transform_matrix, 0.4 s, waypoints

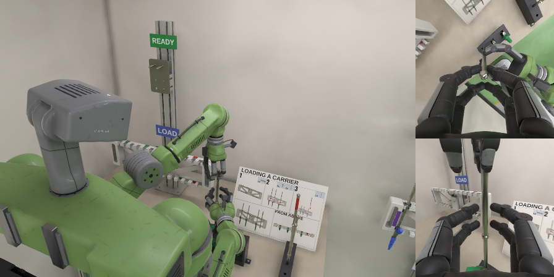R 610 -85 322, 85 53 0, 53 -85 1, 19, tips 18 -17 147, 18 18 147, -18 17 147, -18 -17 147. L 599 -73 410, 0 0 -100, -66 -75 0, 5, tips 19 9 146, 18 -12 146, -18 -5 146, -18 6 146. Base. Camera -274 -407 1056, 82 34 -46, 39 -92 2
right matrix: -0.007 0.527 0.850 0.610 0.004 -0.850 0.527 -0.085 1.000 0.007 0.004 0.322; gripper: 0.019; thumb: 0.018 -0.017 0.147; index: 0.018 0.018 0.147; middle: -0.018 0.017 0.147; ring: -0.018 -0.017 0.147
left matrix: 0.748 -0.663 -0.001 0.599 -0.663 -0.748 0.001 -0.073 -0.002 0.000 -1.000 0.410; gripper: 0.005; thumb: 0.019 0.009 0.146; index: 0.018 -0.012 0.146; middle: -0.018 -0.005 0.146; ring: -0.018 0.006 0.146
base: 0.000 0.000 0.000

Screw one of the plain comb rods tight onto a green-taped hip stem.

right matrix: -0.007 0.527 0.850 0.610 0.004 -0.850 0.527 -0.085 1.000 0.008 0.004 0.321; ring: -0.018 -0.018 0.147
left matrix: -0.072 -0.997 -0.001 0.613 -0.997 0.072 0.002 -0.066 -0.002 0.002 -1.000 0.409; gripper: 0.000; thumb: 0.019 -0.002 0.141; index: 0.018 0.003 0.139; middle: -0.018 0.009 0.139; ring: -0.018 -0.009 0.138
